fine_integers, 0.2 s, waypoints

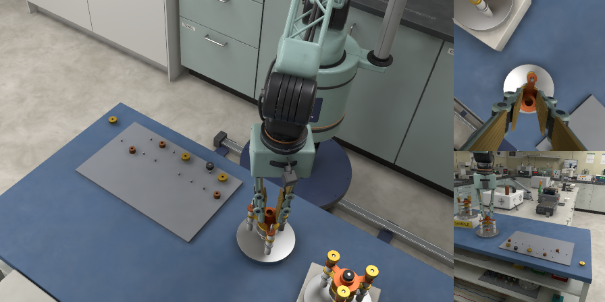R 842 59 992, 0 0 -100, 36 -93 0, 27. Base. Camera 1555 172 1939, -65 -21 -73, -34 94 4
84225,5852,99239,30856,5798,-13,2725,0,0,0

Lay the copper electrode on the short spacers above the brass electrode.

84218,5871,99139,30850,5798,1,3752,2,7,-1
